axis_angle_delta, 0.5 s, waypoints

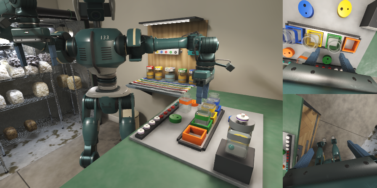R 398 -124 316, 0 0 -100, 0 -100 0, 110. L 358 508 148, 1 0 -100, 82 -58 1, 63. Base. Camera 973 294 390, -94 -6 -34, -5 100 -3

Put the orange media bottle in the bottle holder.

right position: 0.0 0.0 0.0
left position: -15.1 -2.7 -1.3; rotation: -0.01 0.04 -1.00 7.7
base: 0.0 0.0 0.0
